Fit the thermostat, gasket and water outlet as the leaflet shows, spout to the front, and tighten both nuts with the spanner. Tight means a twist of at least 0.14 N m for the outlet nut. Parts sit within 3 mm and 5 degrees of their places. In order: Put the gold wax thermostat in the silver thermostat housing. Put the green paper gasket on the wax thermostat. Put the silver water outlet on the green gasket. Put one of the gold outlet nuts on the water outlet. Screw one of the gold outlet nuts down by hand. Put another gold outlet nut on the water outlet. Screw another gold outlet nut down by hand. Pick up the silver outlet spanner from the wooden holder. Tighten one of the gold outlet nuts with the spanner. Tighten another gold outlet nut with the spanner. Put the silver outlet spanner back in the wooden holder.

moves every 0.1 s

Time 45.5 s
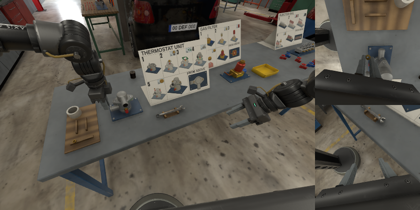C548 R578618328444582509516500599064e651553269 L442609344500600500484500599013e398519306 E493548

L534489539500489500500
L534494540501489500500
L534498539501489500500
L532500537501489500500
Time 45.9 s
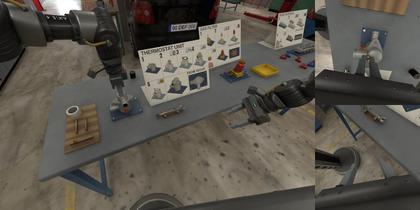C548 R578618328444582509516500599064e651553269 L457605360500600500468500595013e419520313 E493548

L525506529501492500500
L516515518501495500500
L506521508
L500521502500499500500
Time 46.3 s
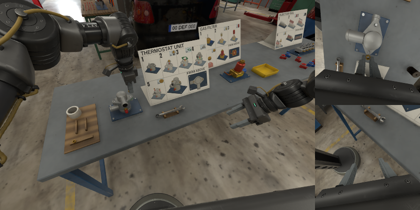C548 R578618328443582509516500599064e651553269 L464610368500600500460500592013e432527316 E493548

L498516500
hold
hold
L500499500
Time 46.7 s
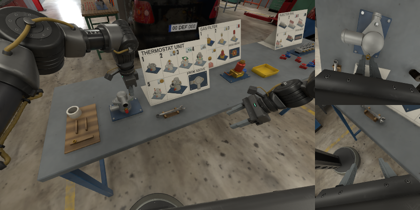C548 R578618328444582509516500599064e651553269 L464614368500600500460500592013e432530316 E493548

hold
hold
hold
hold
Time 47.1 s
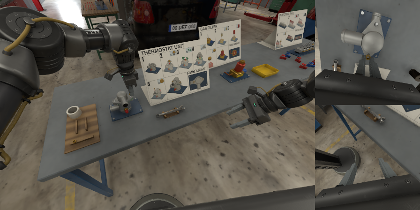C548 R578618328443582509516500599064e651553269 L464614368500600500460500592013e432530316 E493548

hold
L500502500
L500503500
L500504500
L500504500
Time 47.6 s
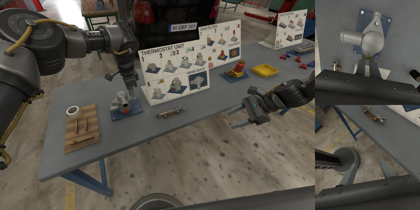C548 R578618328443582509516500599064e651553269 L464615368500600500460500592013e433530317 E493548

L500505499
L500500500
hold
hold
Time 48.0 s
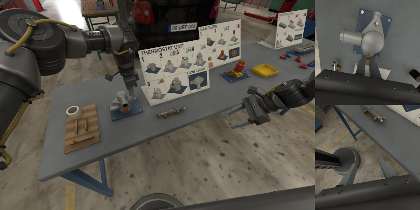C548 R578618328443582509516500599064e651553269 L464615368500600500460500592013e433530317 E493548

hold
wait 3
L499500500
L499500501
L499500500
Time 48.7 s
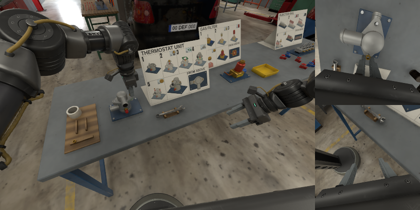C548 R578618328443582509516500599064e651553269 L464615368500600500460500592013e433531317 E493548

L499501499
hold
L499501498
L500501498
